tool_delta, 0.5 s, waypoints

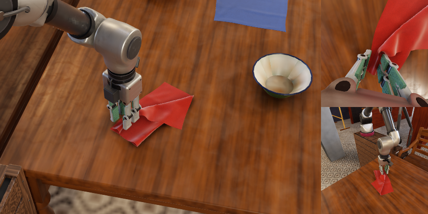R -81 1003 863, 0 100 1, 78 0 -63, 28. Camera 1789, 1 75 66, 100 -1 0

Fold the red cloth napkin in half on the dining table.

R489471491501499500500
